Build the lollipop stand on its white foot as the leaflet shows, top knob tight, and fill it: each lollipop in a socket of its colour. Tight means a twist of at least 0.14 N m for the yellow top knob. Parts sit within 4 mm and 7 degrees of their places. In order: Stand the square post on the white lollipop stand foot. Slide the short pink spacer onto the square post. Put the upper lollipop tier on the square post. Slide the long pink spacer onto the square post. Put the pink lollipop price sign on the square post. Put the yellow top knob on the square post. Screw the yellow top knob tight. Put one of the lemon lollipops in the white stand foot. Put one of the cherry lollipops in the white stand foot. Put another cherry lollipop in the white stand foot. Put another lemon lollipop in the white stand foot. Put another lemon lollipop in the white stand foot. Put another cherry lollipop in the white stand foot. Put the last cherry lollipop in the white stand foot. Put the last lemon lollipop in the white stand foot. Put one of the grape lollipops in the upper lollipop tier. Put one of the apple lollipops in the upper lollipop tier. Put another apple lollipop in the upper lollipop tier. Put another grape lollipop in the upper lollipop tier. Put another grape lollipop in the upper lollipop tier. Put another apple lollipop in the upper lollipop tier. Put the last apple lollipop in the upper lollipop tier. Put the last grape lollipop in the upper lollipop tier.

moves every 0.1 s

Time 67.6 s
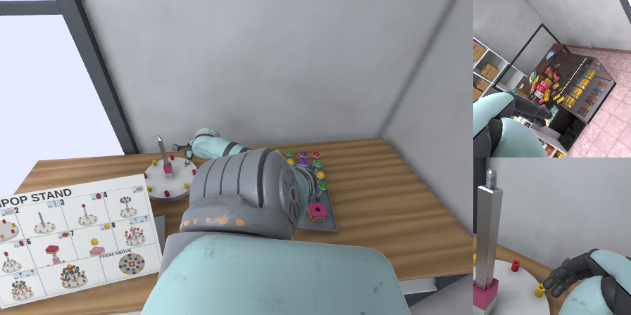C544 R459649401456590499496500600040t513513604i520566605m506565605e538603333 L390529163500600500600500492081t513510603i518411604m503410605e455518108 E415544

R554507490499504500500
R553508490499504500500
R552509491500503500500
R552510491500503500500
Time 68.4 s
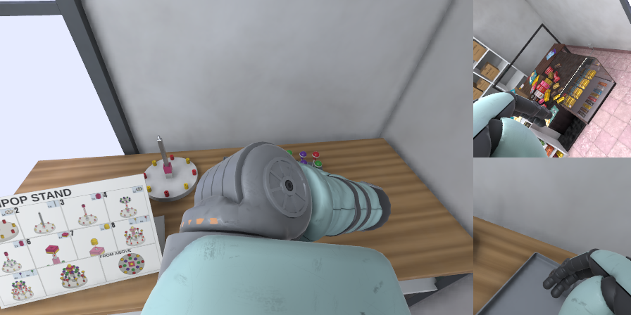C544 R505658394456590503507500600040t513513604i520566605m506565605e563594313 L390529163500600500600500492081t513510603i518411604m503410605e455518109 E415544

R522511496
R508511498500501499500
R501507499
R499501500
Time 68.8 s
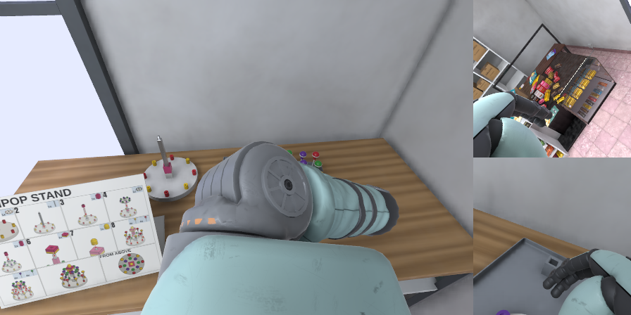C544 R511663392456590504509500600040t513513604i520566605m506565605e564594311 L390529163500600500600500492081t513510603i518411604m503410605e455518108 E415544

hold
hold
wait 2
R499499500
R499499501
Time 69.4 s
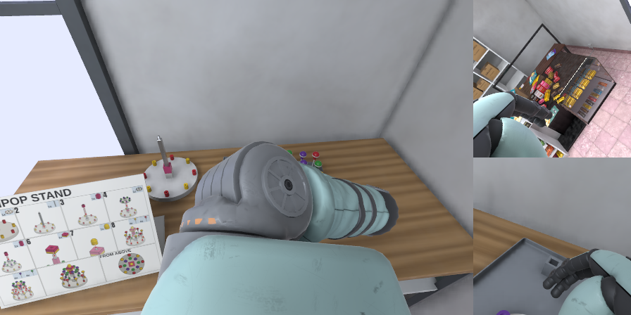C544 R511663392457590504509500600040t513513604i520566605m506565605e564594311 L390529163500600500600500492081t513510603i518411604m503410605e455518109 E415544

hold
hold
hold
R502494496
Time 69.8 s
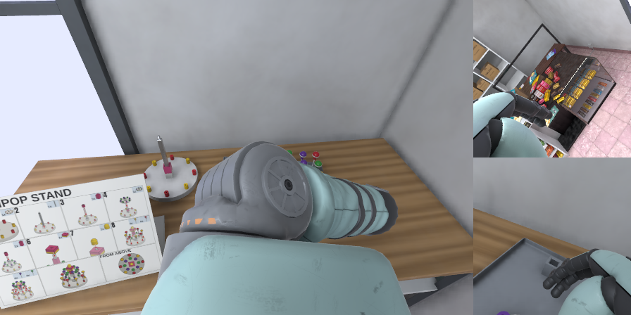C544 R511663392457590504508500600040t513513604i520566605m506565605e564594311 L390529163500600500600500492081t513510603i518411604m503410605e455518108 E415544

R506490491
R510491482
R511494474
R510498471499499501500
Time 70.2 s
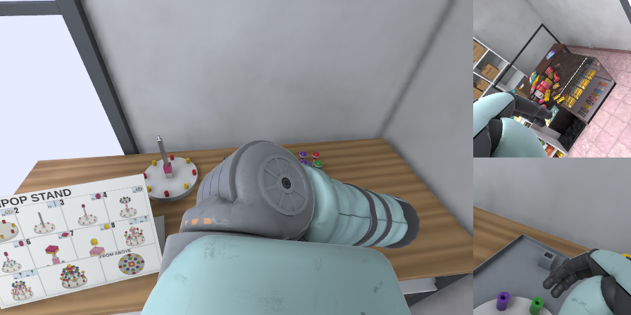C544 R515660384457590504509500600040t513513604i520566605m506565605e568592303 L390529163500600500600500492081t513510603i518411604m503410605e455518108 E415544

R507502474
R502506484500499500500
R497508495
R496506499
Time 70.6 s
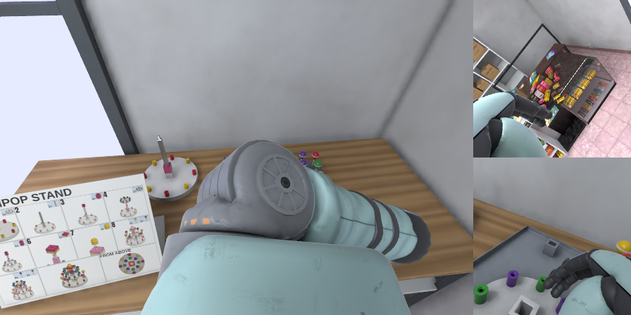C544 R516663378456590503507500600040t513513604i520566605m506565605e569592298 L390529163500600500600500492081t513510603i518411604m503410605e455518109 E415544

hold
hold
hold
R498504501
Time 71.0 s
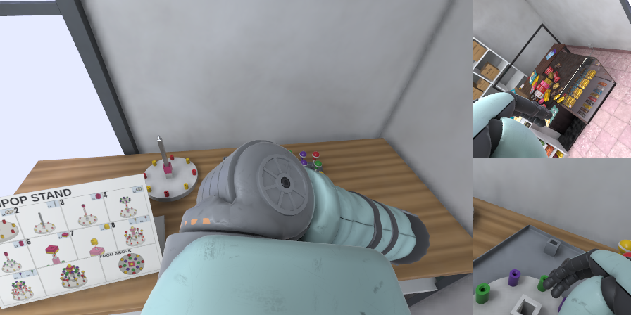C544 R516664378456590503507500600040t513513604i520566605m506565605e569593297 L390529163500600500600500492081t513510603i518411604m503410605e455518109 E415544

R495510501t500503500i500497500m500497500
R492514501t500505500i500495500m500495500
R492515501t500505500i500495500m500495500
R494511501500501500500t500505500i500495500m500495500
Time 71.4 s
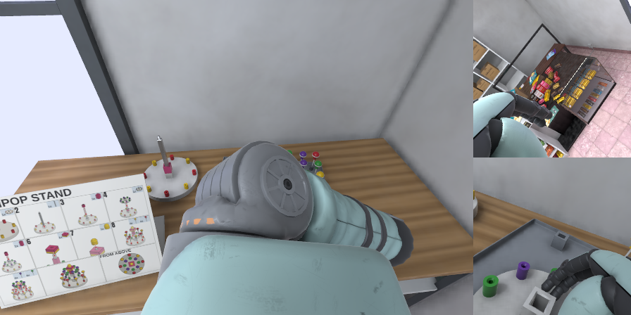C544 R513670378456590503507500600031t513517604i520561605m506561605e565597298 L390529163500600500600500492081t513510603i518411604m503410605e455518109 E415544

R496506500t500504500i500494500m500495500
Rt500504500i500494500m500495500
Rt500504500i500497500m500497500
Rt500504500i500500499m500501500
Rt500503499i500497499m500498499
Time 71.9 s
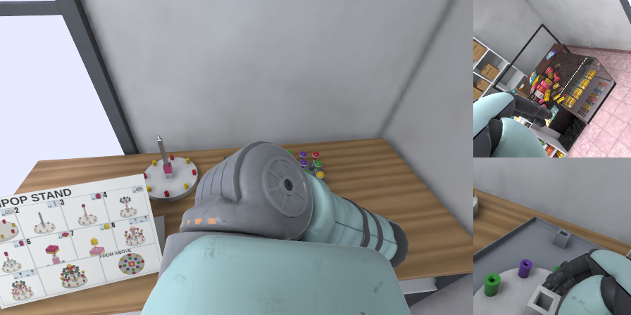C544 R512671378456590504508500600024t513521605i520557605m506558605e564599298 L390529163500600500600500492081t513510603i518411604m503410605e455518109 E415544

Rt500508498i499494499m500495498
Rt501512496i499491498m499492497
R499497501t501513497
R499490501i499492498
R498480502500499500500m500494498
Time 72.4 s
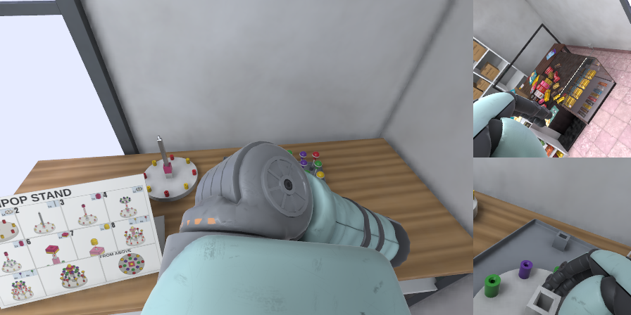C544 R512670378456590504508500600021t513522604i520555605m505556605e565599298 L390529163500600500600500492081t513510603i518411604m503410605e455518108 E415544

R492470507e509485511
R485464514500498500500t501514496e506485519
R477464522500498500500e501489526
R471465526500498500500
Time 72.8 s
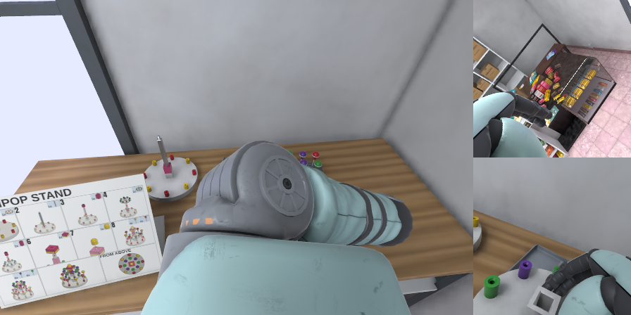C544 R504654386456590502505500600021t512522604i520555605m505556605e567593305 L390529163500600500600500492081t513510603i518411604m503410605e454518109 E415544

R467466524500497500500
R464466520500497500500
R462467515500498500500
R461466512501497500500
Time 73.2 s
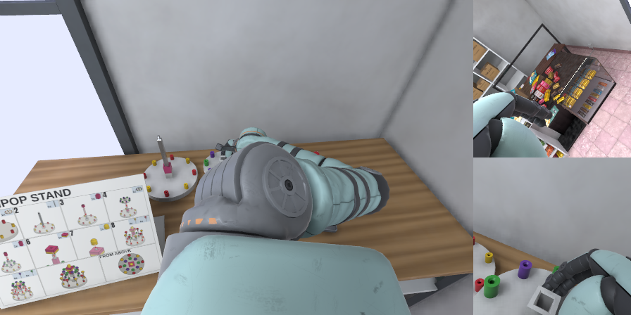C544 R488640394456590500501500600021t512522604i520555605m505556605e562590319 L390528163500600500600500492081t513510603i518411604m503410605e455518108 E415544

R461466510501497500500
R461466509500497500500
R460466508500497501500
R460467508
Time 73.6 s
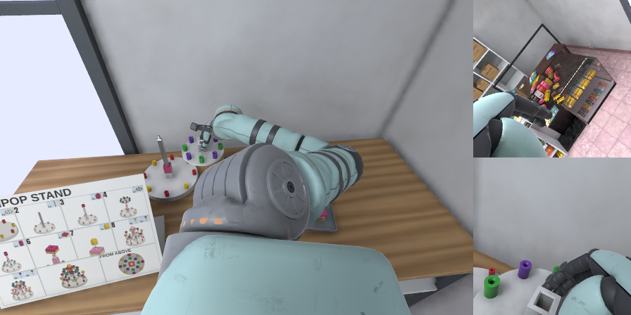C544 R471626398456590499497500600021t512522604i520555605m505556605e554587332 L390529163500600500600500492081t513510603i518411604m503410605e455518108 E415544

R460467507500498500500
R460467506500497500500
R459468506500497500500
R459469506501497500500
